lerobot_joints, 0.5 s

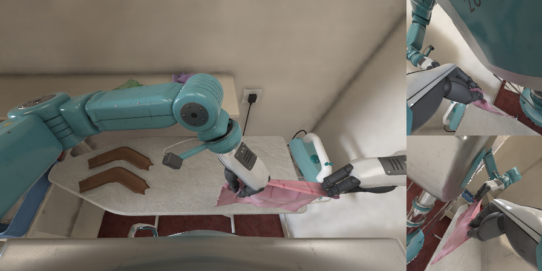R joints 74 105 -95 133 133 -51 -82, 217 -280 1252, 3 25 -97, 10 96 25, 0, tips 12 38 125, 21 47 125, 9 51 126. L joints 67 12 -78 116 85 -70 -21, 220 -80 1252, -1 0 -100, 49 87 -1, 0, tips 18 -39 125, 22 -52 126, 4 -42 123. Torso joints 592. Base. Head 0 54. Camera 86 0 1639, 58 0 -81, 0 -100 0
{"right_j1.pos": 73.9, "right_j2.pos": 104.7, "right_j3.pos": -94.6, "right_j4.pos": 133.5, "right_j5.pos": 132.9, "right_j6.pos": -50.9, "right_j7.pos": -81.7, "right_grip.pos": 0, "right_thumb_x.pos": 12.4, "right_thumb_y.pos": 38.2, "right_thumb_z.pos": 124.8, "right_index_x.pos": 21.0, "right_index_y.pos": 47.4, "right_index_z.pos": 124.7, "right_middle_x.pos": 8.8, "right_middle_y.pos": 51.4, "right_middle_z.pos": 126.3, "left_j1.pos": 67.2, "left_j2.pos": 12.1, "left_j3.pos": -78.0, "left_j4.pos": 116.1, "left_j5.pos": 85.0, "left_j6.pos": -70.4, "left_j7.pos": -20.6, "left_grip.pos": 0, "left_thumb_x.pos": 18.1, "left_thumb_y.pos": -39.1, "left_thumb_z.pos": 125.3, "left_index_x.pos": 22.1, "left_index_y.pos": -52.1, "left_index_z.pos": 126.2, "left_middle_x.pos": 4.3, "left_middle_y.pos": -42.0, "left_middle_z.pos": 122.9, "t1.pos": 591.7, "forward.pos": 0.0, "left.pos": 0.0, "turn_left.pos": 0.0, "pan.pos": -0.1, "tilt.pos": 54.4}

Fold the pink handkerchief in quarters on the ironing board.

{"right_j1.pos": 69.5, "right_j2.pos": 105.4, "right_j3.pos": -90.2, "right_j4.pos": 134.0, "right_j5.pos": 134.1, "right_j6.pos": -50.2, "right_j7.pos": -82.5, "right_grip.pos": 0, "right_thumb_x.pos": 18.8, "right_thumb_y.pos": 72.0, "right_thumb_z.pos": 108.7, "right_index_x.pos": 18.4, "right_index_y.pos": 26.6, "right_index_z.pos": 113.4, "right_middle_x.pos": 5.4, "right_middle_y.pos": 38.8, "right_middle_z.pos": 119.7, "left_j1.pos": 66.7, "left_j2.pos": 11.9, "left_j3.pos": -76.8, "left_j4.pos": 116.9, "left_j5.pos": 84.4, "left_j6.pos": -71.8, "left_j7.pos": -20.0, "left_grip.pos": 0, "left_thumb_x.pos": 19.0, "left_thumb_y.pos": -73.5, "left_thumb_z.pos": 108.1, "left_index_x.pos": 18.8, "left_index_y.pos": -29.1, "left_index_z.pos": 114.2, "left_middle_x.pos": 5.3, "left_middle_y.pos": -36.3, "left_middle_z.pos": 119.4, "t1.pos": 539.3, "forward.pos": 0.0, "left.pos": 0.1, "turn_left.pos": 0.0, "pan.pos": -0.1, "tilt.pos": 54.4}
